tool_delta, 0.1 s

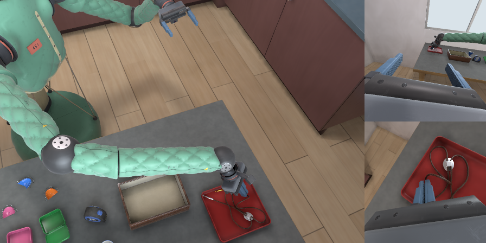R 302 1131 421, 51 83 -23, -42 0 -91, 3. L 65 928 1055, 49 7 -87, -87 12 -48, 110. Camera 1164, 6 84 54, 100 -7 0

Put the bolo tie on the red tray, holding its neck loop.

R502502508500501500502 L500501500500500500500
